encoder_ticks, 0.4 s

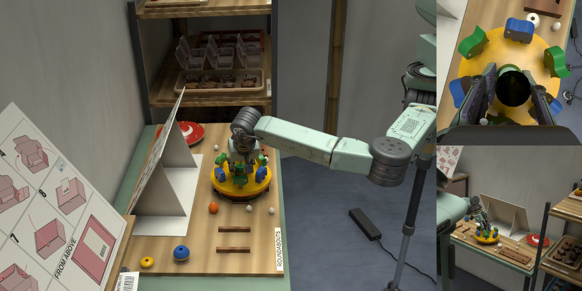R joints -55 91 85 93 67 77 -129, 769 -35 91, 2 -46 -89, -100 -3 0, 42. Torso joints 607. Base. Camera 935 1151 916, -7 -85 -53, -99 12 -6
1425,3087,3013,3107,2814,2928,580,42,607,0,0,2048

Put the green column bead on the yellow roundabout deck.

1425,3087,3013,3107,2814,2928,580,54,607,0,0,2048
